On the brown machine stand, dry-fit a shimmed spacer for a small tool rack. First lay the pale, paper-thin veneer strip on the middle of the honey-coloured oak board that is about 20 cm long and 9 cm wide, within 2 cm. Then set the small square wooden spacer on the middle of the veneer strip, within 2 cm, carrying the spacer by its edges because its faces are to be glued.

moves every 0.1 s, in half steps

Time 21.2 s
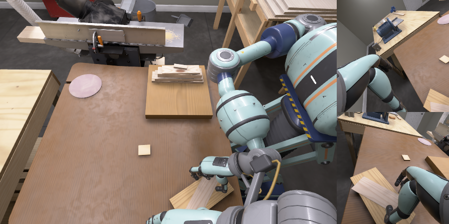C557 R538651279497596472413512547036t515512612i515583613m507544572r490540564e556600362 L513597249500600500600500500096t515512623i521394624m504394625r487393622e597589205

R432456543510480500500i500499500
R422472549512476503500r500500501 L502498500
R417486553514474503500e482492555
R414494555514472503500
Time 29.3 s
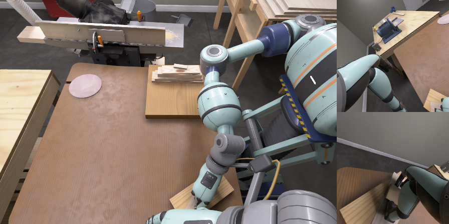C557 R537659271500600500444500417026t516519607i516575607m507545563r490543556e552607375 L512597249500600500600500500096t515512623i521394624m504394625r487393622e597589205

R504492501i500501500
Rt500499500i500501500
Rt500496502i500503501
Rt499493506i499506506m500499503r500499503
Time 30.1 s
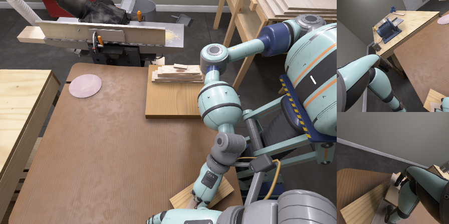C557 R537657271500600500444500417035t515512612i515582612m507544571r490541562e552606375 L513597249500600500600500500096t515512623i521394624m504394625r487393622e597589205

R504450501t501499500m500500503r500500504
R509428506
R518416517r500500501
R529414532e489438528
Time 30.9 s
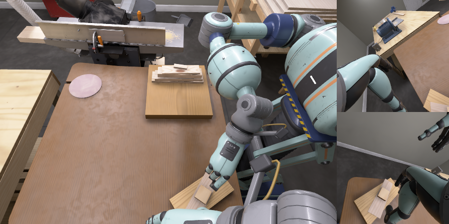C557 R545630283499600500444499417036t516511612i515582612m507544574r490540566e550583385 L513597249500600500600500500096t515512623i521394624m504394625r487393622e597589205

R520476519e499488520
Re498506510
hold
hold
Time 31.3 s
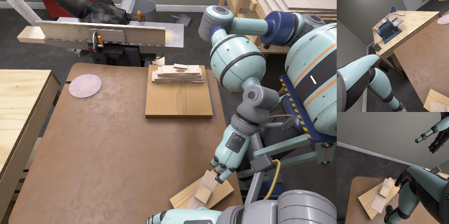C557 R547627285500600500444500417036t516511612i515582612m507544574r490540566e550580387 L512597249500600500600500500096t515512623i521394624m504394625r487393622e597589205

R504500501
hold
hold
hold
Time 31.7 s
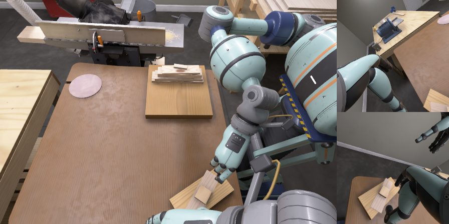C557 R548627285500600500444500417036t516511612i515582612m507544574r490540566e550580387 L512597249500600500600500500096t515512623i521394624m504394625r487393622e597589205

hold
hold
hold
hold
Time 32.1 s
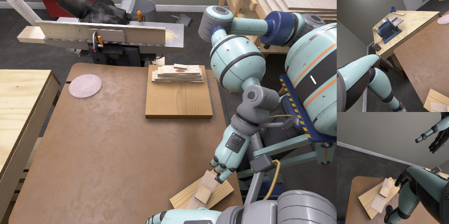C557 R548627285500600500444500417036t516511612i515582612m507544574r490540566e550580387 L512597249500600500600500500096t515512623i521394624m504394625r487393622e597589205

done
